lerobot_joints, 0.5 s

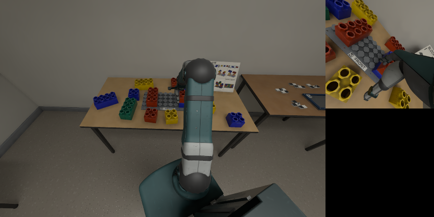R joints 26 36 97 22 -5, 588 -245 199, -21 4 -98, 91 -37 -21, 96, tips 15 -13 123, 21 106 124, 4 106 125. Torso joints 627. Base. Camera 11 141 856, 60 -27 -75, -41 -91 0
{"j1.pos": 26.1, "j2.pos": 36.3, "j3.pos": 96.9, "j4.pos": 21.7, "j5.pos": -5.1, "grip.pos": 100, "thumb_x.pos": 15.3, "thumb_y.pos": -12.6, "thumb_z.pos": 122.8, "index_x.pos": 21.1, "index_y.pos": 105.7, "index_z.pos": 124.2, "middle_x.pos": 3.8, "middle_y.pos": 106.3, "middle_z.pos": 125.2, "t1.pos": 626.6, "forward.pos": 0.0, "left.pos": 0.0, "turn_left.pos": 0.0}

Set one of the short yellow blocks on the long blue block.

{"j1.pos": 21.8, "j2.pos": 35.2, "j3.pos": 108.9, "j4.pos": 11.9, "j5.pos": -3.9, "grip.pos": 100, "thumb_x.pos": 15.7, "thumb_y.pos": -12.6, "thumb_z.pos": 122.3, "index_x.pos": 21.1, "index_y.pos": 105.9, "index_z.pos": 124.1, "middle_x.pos": 3.9, "middle_y.pos": 106.4, "middle_z.pos": 125.2, "t1.pos": 626.6, "forward.pos": 0.0, "left.pos": 0.0, "turn_left.pos": 0.0}
